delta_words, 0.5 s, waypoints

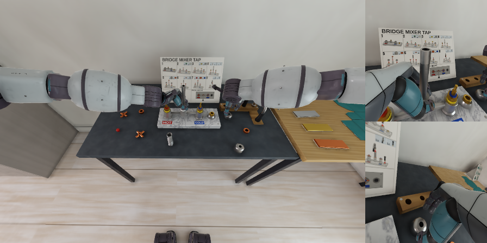R 302 557 531, 1 100 1, 78 -2 62, 60, tips 21 18 153, 34 98 154, 9 99 155. L 12 506 518, 57 82 1, -1 2 -100, 15, tips 29 -39 152, 32 -70 153, 8 -80 153. Base. Head 1 52. Camera 1408, 0 78 62, 100 0 0

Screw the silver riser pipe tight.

R left 2 down 34 near 2 tipaway 0 close 1t500500500i500500500m500500500 L left 7 up 4 away 2 tipaway 0 open 2t500501500i500498500m500499500 B500500500
